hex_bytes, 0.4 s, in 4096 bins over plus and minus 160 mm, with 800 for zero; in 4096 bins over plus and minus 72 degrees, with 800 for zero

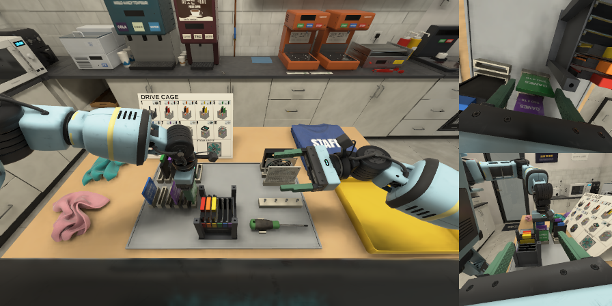R 140 342 264, -99 17 2, -1 -17 98, 88. L -134 488 309, -2 100 0, 0 0 -100, 79. Base. Head 0 46. Camera 587, 0 72 69, 100 0 0

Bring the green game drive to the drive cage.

8047F983380080080033E7FF8017C4800800800749800800800800800
